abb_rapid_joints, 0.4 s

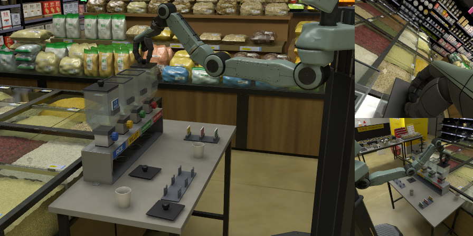R joints 49 84 52 1 -98 -2, 615 -592 1120, -1 -1 -100, 68 -73 1, 22, tips 20 35 148, 30 77 150, 8 76 150, -14 52 67. Torso joints 424. Base. Camera 1031 1436 1512, -26 -91 -32, -96 28 -1
MoveAbsJ [49.5,83.6,52.1,1.0,-98.3,-2.4], vmax, fine, tool0;
g_MoveTo 21.9;
Set_thumb [20.2,35.3,148.1];
Set_index [30.3,76.9,150.1];
Set_middle [8.1,75.8,149.5];
Set_ring [-14.2,51.9,67.2];
Set_torso [424.5];
Set_base [0.0,0.0,0.0];

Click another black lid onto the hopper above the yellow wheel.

MoveAbsJ [49.5,84.7,51.5,1.2,-98.3,-2.9], vmax, fine, tool0;
g_MoveTo 43.7;
Set_thumb [19.2,25.3,148.1];
Set_index [30.3,88.2,150.1];
Set_middle [8.1,87.8,149.5];
Set_ring [-13.9,48.7,77.6];
